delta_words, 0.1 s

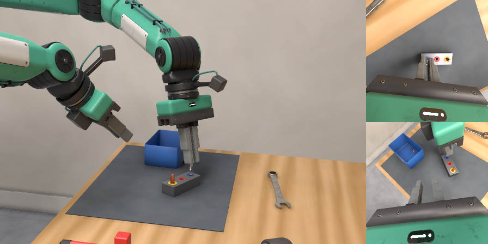R -112 310 961, 55 70 45, 64 0 -77, 22. L 29 362 976, 16 97 -20, -76 0 -65, 5. Camera 424, 1 28 96, 100 -3 0

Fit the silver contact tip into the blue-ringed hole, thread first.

R right 0 tipaway 0 L left 1 down 1 away 1 close 5
